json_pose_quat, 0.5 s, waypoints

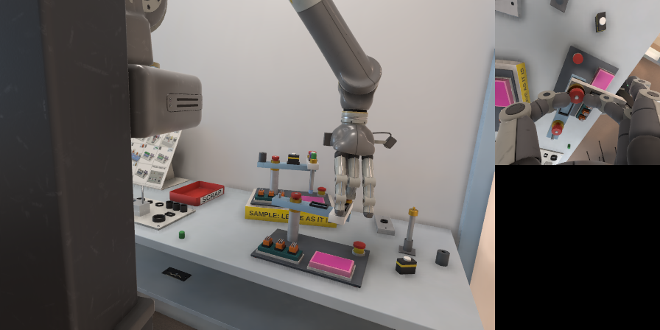R 426 -364 159, -3 1 -100, -99 -13 3, 20, tips 0 -24 157, 30 96 176, 0 19 159, -30 95 176. Base. Camera -338 -289 385, 95 22 -21, 23 -97 4
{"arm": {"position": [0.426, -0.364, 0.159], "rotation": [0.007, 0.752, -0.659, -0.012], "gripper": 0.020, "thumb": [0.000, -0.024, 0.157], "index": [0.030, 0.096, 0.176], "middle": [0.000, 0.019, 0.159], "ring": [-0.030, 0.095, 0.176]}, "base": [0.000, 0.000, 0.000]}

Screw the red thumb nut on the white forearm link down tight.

{"arm": {"position": [0.427, -0.365, 0.159], "rotation": [0.005, 0.413, -0.911, -0.014], "gripper": 0.006, "thumb": [0.000, -0.020, 0.156], "index": [0.030, 0.095, 0.176], "middle": [0.000, 0.014, 0.157], "ring": [-0.030, 0.094, 0.176]}, "base": [0.000, 0.000, -0.001]}
